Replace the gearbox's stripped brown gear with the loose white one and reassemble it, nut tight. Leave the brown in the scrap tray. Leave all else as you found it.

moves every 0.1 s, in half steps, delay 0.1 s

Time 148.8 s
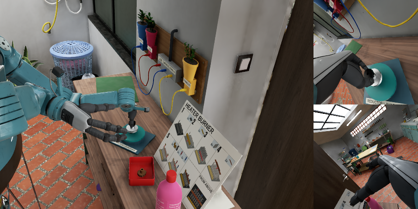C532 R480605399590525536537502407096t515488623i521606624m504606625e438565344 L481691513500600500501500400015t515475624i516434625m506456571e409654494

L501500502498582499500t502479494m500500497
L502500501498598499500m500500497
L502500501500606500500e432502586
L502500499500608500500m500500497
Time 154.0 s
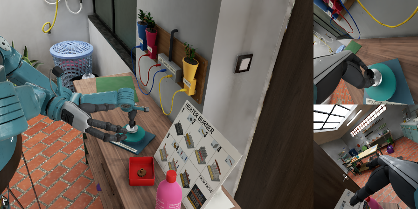C532 R480605399590525536537502407096t515488623i521606624m504606625e438565344 L481691513500600500500500400019t515477625i515430625m507456574e409654494

Li500505500
Lt501494499i501504499
Lt501485497i502511497m500500498
Lt502477494i503517494m500500497
L500500500500504500500t502477494i503519494m500500497
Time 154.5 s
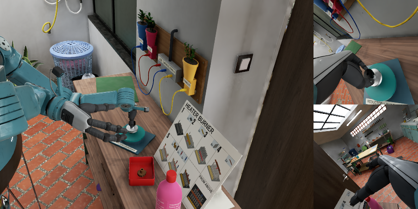C532 R480605399590525536537502407096t515488623i521606624m504606625e438565344 L481691513500600500500500400015t515475624i516434625m507456573e409654494

L502500501500526500500m500500497
L502500501500554500500m500500497
L501500502500580500500m500500497
L501500502500598500500m500500497e432512577
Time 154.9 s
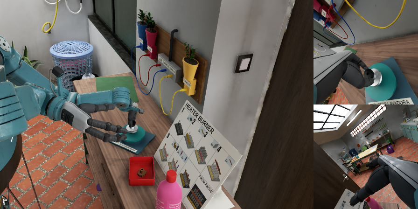C532 R480605399590525536537502407096t515488623i521606624m504606625e438565344 L481691513500600500474500403015t515475624i516434625m507456569e405656497

L502500501500606500500
L502500501500606500500m500500497
L502500501498606499500
L502500501498608499500
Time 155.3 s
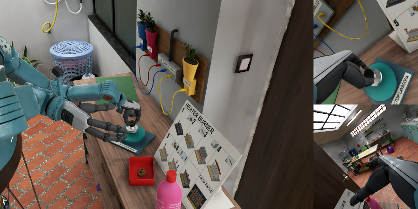C532 R480605399590525536537502407096t515488623i521606624m504606625e438565344 L481691513499600501416500446015t515475624i516434625m507456565e392657513

L502500499498608499500t503478494m500499498
L501500498498606499500
L500500500498606499500
L500500500498606499500
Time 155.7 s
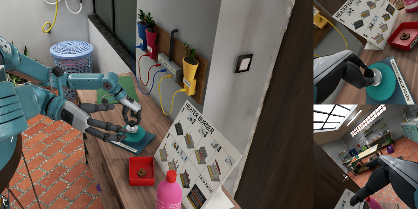C532 R480605399590525536537502407096t515488623i521606624m504606625e438565344 L481691512499600501405499530015t515474624i516434625m507455563e388645530

L500500500498606499500
L501500498498606499500
L501500498498608499500
L501502498500604500500
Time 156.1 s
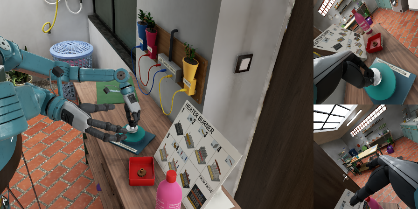C532 R480605399590525536537502407096t515488623i521606624m504606625e438565344 L481691512499600500443500582015t516474624i516433625m507455563e398640529

L501500498501588498500
L499500498500570500500
L499500498502550501500
L499500498502526501500
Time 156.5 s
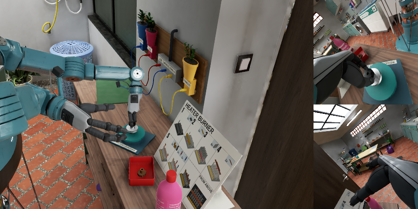C532 R480605399590525536537502407096t515488623i521606624m504606625e438565344 L481691512500600499498501600015t516474624i516433625m507455563e418629518

hold
hold
hold
L501500498502498501500t502483495i501516495
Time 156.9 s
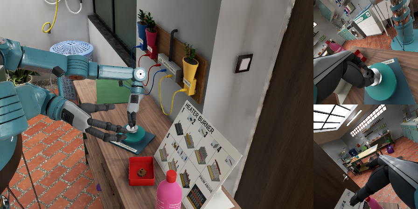C532 R480605399590525536537502407096t515488623i521606624m504606625e438565344 L481691512500600499505501600015t516474624i516434625m507455563e423625514

L500500500502494501500t501493499i500506499
L500500500500482500500t500501500i500499500
L500502500500468500500t500501500i501499500
L502502501500444500500t500501500i501498500
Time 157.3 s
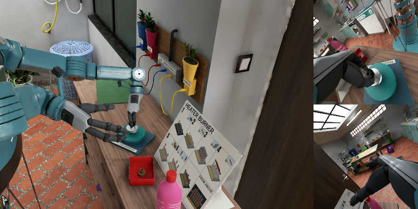C532 R480605399590525536537502407096t515488623i521606624m504606625e438565344 L481691512500600500496500600018t515477625i516432626m507455563e420628517

L499502502500424500500t500501500i500498500
L498500501500408500500t501504500i500495500m500500501
L499500502500398500500t501507500i500493500m500501505
L500500500499392498500t500505500i499494500m500502507
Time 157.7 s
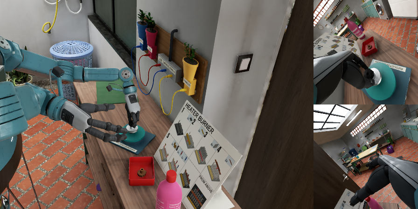C532 R480605399590525536537502407096t515488623i521606624m504606625e438565344 L481691512499600501436499577024t516481625i516427626m507456565e398640529

L501500498499392498500t500502500i499497500m500501507e428540508
L501498498499394498500m500500506
L502498501498392499500e470550465
L501500502500388500500
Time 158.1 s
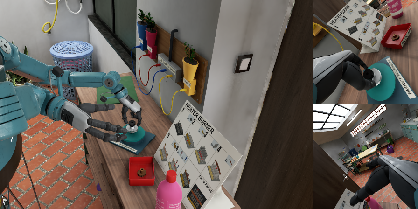C532 R480605399590525536537502407096t515488623i521606624m504606625e438565344 L481691512500600500402500520028t515483625i515424626m507457572e388646529

L501502502500386500500m499500501
L501500502500388500500
L500500500500388500500m500500501
L498500499502388501500
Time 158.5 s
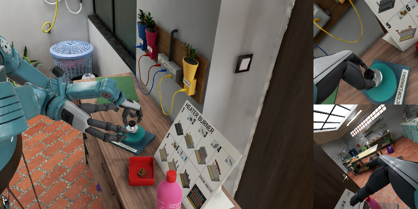C532 R480605399590525536537502407096t515488623i521606624m504606625e438565344 L481691513500600499418500443027t515483625i515424626m506457574e389656516

L498500499501388502500
L499500498501394502500e577482425
L499500496501406502500
L499500498501432502500
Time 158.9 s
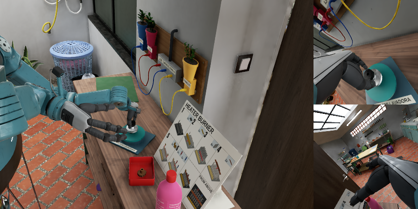C532 R480605399590525536537502407096t515488623i521606624m504606625e438565344 L481691513501600500481500402027t515483625i515424626m506457574e402657499

L499500498501466502500
hold
L500500500
L500500500500500500500
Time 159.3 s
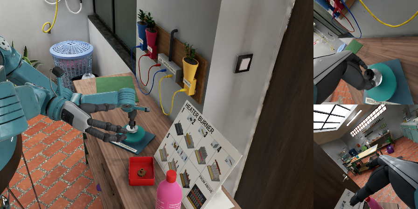C532 R480605399590525536537502407096t515488623i521606624m504606625e438565344 L481691513500600501504501400027t515483625i515424626m506457574e409654493

Lt500497500i500503500
Lt500494500i500505500
Li500505500
Lt500494500i500505500
Lt500495500i500505500
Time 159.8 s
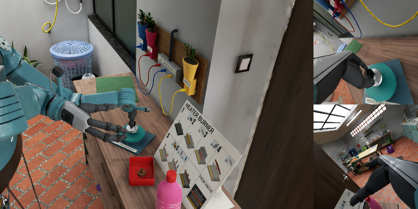C532 R480605399590525536537502407096t515488623i521606624m504606625e438565344 L481691513500600501504500400020t516478625i515429626m506457574e409654493

Lt499500500i500506500
Li500506500
Lt500494499i500504499
Lt501484496i501510496m500500497
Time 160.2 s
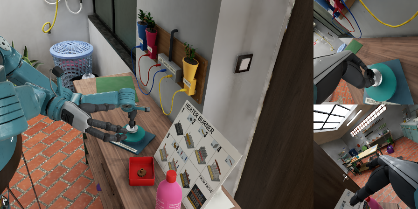C532 R480605399590525536537502407096t515488623i521606624m504606625e438565344 L481691513500600501504501400017t515477625i515434626m506457574e409654493

Lt502477494i503517494
L500500500500502500500t502476493i503519494m500500497
L502500501500524500500m500500497e482508522
L501500502500552500500i502520494m500500497
L501500502500580500500t502478494m500500497
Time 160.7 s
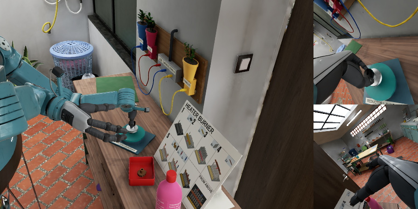C532 R480605399590525536537502407096t515488623i521606624m504606625e438565344 L481691513500600500497500400014t515474624i516433625m507456571e408654494

L501500502500598500500m500500497
L502500501500606500500e430504585
L502500501498608499500m500500497
L502500501498608499500
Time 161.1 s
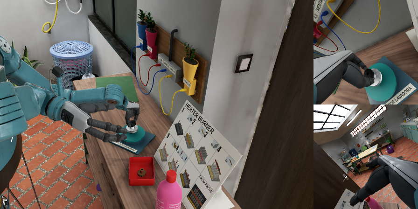C532 R480605399590525536537502407096t515488623i521606624m504606625e438565344 L481691513500600501438500422015t516475625i515434625m507456567e395658508

L502500501498610499500t501478493m500500497
L501500498498610499500
L501500498498608499500
L501500498499606498500m500499499
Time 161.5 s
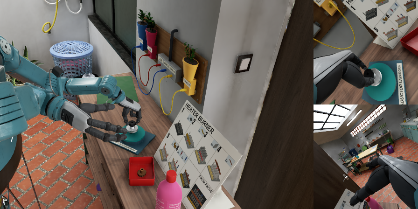C532 R480605399590525536537502407096t515488623i521606624m504606625e438565344 L481691512499600500401499488014t516474624i515434625m507456564e387651525

L500500500499604498500
L502500501498604499500
L502500501500606500500
L501500498500608500500
